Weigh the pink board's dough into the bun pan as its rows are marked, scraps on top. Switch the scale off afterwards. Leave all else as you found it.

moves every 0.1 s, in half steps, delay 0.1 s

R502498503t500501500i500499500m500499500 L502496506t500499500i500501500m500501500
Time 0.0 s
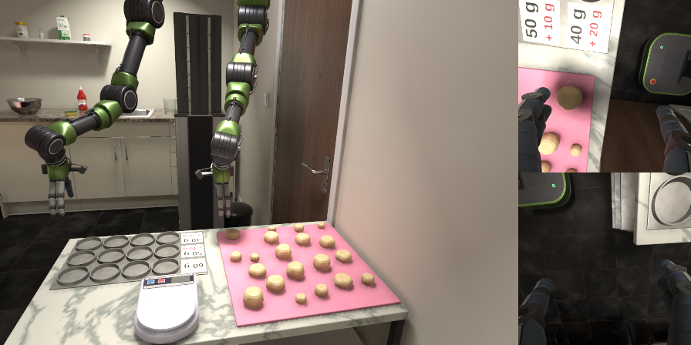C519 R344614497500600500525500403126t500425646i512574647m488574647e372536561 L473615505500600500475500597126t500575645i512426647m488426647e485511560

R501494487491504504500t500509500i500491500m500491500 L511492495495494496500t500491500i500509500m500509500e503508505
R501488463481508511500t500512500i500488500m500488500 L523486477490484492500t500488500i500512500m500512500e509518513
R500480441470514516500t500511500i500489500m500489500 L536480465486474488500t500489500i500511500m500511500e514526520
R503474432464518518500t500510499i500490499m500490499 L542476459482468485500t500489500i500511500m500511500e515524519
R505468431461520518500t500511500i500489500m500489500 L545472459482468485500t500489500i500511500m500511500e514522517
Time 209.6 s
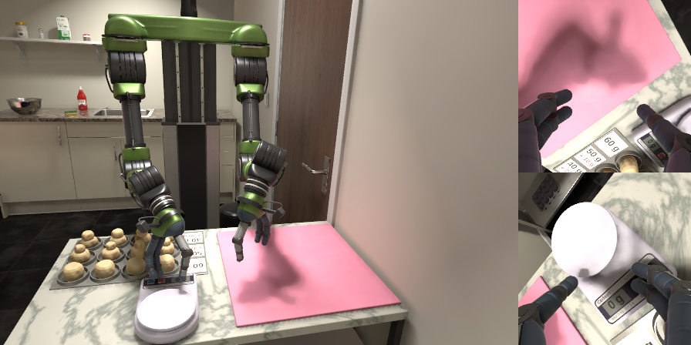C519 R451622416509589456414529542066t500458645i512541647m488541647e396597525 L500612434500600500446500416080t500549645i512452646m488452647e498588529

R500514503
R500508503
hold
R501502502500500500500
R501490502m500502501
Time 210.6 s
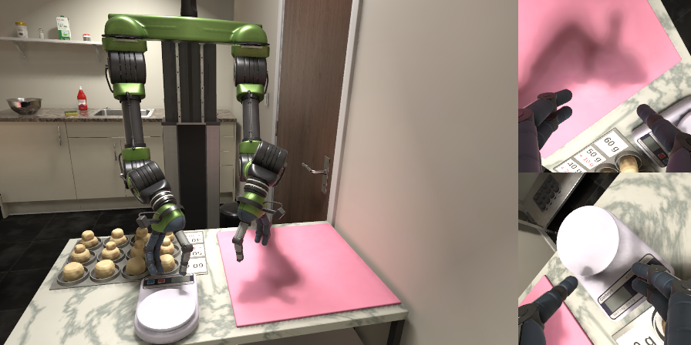C519 R451616416509589456414529542066t500458645i512541647m488542647e397597525 L500612434500600500446500416080t500549645i512452646m488452647e498588529

hold
hold
hold
R500498503
R500486503t500492500i500508500m500508500 L500492503t500508500i500492500m500492500
R500466503t500483500i500517500m500517500 L500482503t500516500i500483500m500484500
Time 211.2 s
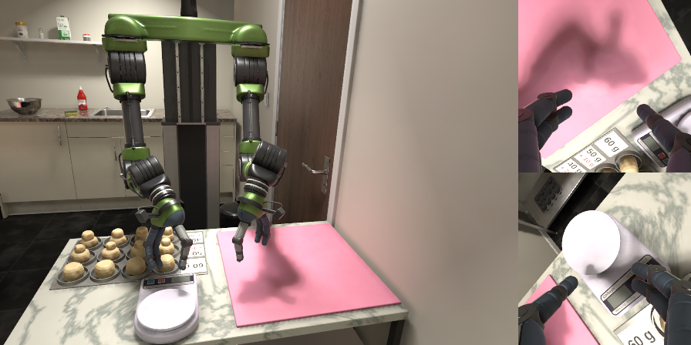C519 R451614416509589456414529542066t500458645i512541647m488541647e397596524 L500612434500600500446500416080t500549645i512452647m488452647e498588529

R495438503t500476500i500523500m500524499 L500466503t500523501i500479501m500476500
R487410506t500477500i500523500m500526499 L500448503t500519500i500481500m500485500
R469394512502502503500t500485500i500515500 L498434504m500489499
R447392518506504505500t500490499i500511499 L496422508
R424406524511508509500t500495500m500503500 L493418515498498497500
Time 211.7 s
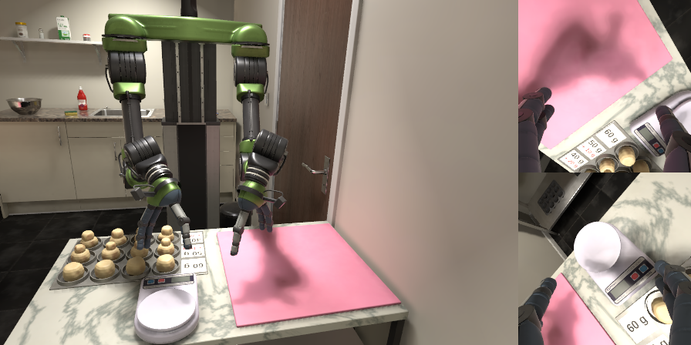C519 R448599417508590456414528543125t500429646i512570647m488573646e398595520 L500603434500600500446500416126t500575646i512427647m488428647e499587526

R405426532516512513500t500497500 L487418524495498493500
R390448535518514515500i500501500 L482426534494496487500
R383470538519514516500 L476438546491494484500
R378484539520514518500 L471458557489492481500
R379494541521516517500 L468476562487490478500
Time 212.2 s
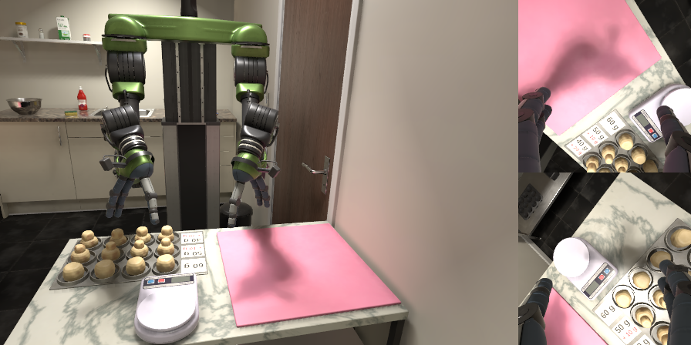C519 R427586424497594466416516552126t500425646i512574646m488574647e396593515 L497588440507600495449500414126t500575645i512426647m488426646e497586525

R381496539519514516500 L468490562488492476500
R386498539518512515500 L471496560489492478500
R396500534512508511500 L475498554491494484500
R415500528 L479498544
R442500521 L486498532
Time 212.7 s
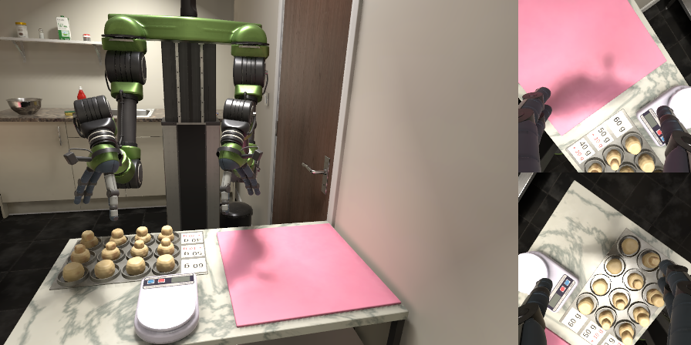C519 R403586432485597479420501560126t500425646i512574646m488574647e390594515 L491586452522597488453499412126t500575645i512426647m488426646e490592535

R470498513
R487498506
hold
hold
hold
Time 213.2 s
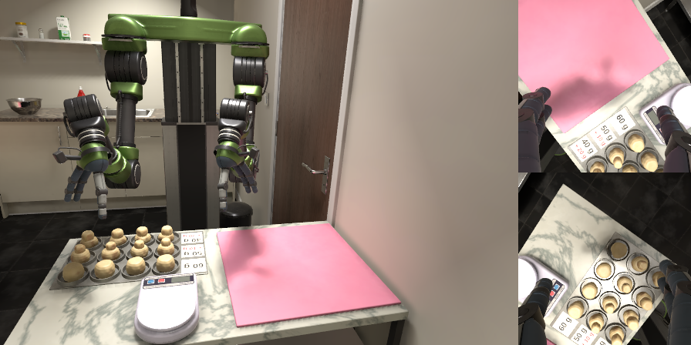C519 R397586434485597479420500560126t500425646i512574646m488574647e387594516 L490586455523597487454499411126t500575645i512426647m488426646e489593538

hold
hold
hold
hold
hold
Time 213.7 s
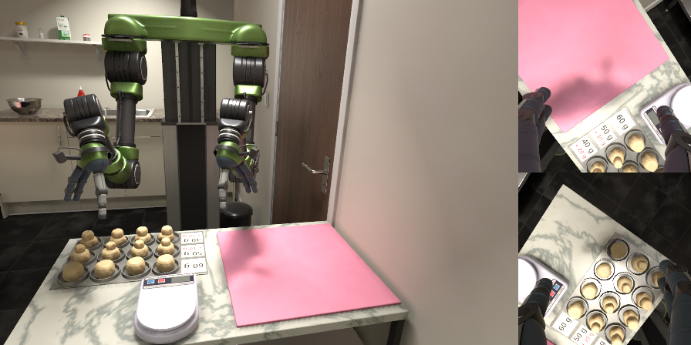C519 R397586434485597479420500560126t500425646i512574646m488574647e387594516 L490586455523597487454499411126t500575645i512426647m488426646e489593538

hold
hold
hold
hold
hold
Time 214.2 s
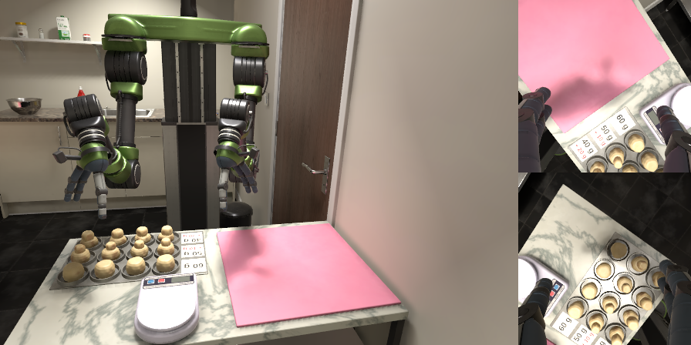C519 R397586434485597479420500560126t500425646i512574646m488574647e387594516 L490586455523597487454499411126t500575645i512426647m488426646e489593538

done
